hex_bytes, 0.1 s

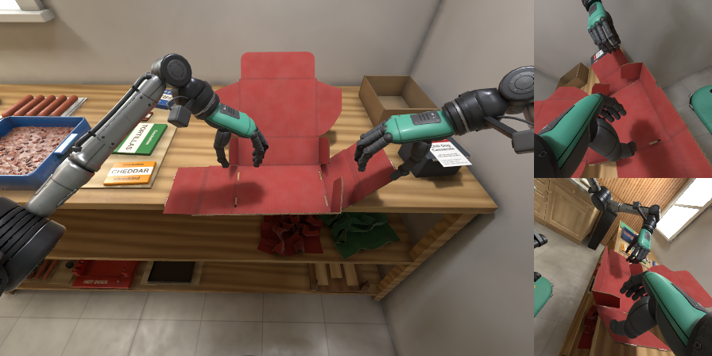R 224 339 337, -21 98 0, -96 -21 21, 53, tips 15 13 125, 21 81 125, 4 81 125, -12 82 122, -27 84 110. L -60 368 392, -2 100 -4, -99 -3 -14, 53, tips 15 -13 124, 21 -81 126, 4 -81 125, -12 -82 122, -27 -84 109. Base. Head 3 43. Camera 1345, 0 73 68, 100 0 0

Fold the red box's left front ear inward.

7B190D7FA8BC80F7F97058008008008008008008008008008008008008008008008B089B80B8067F284772A800800800800800800800800800800800800800800800800800800800800
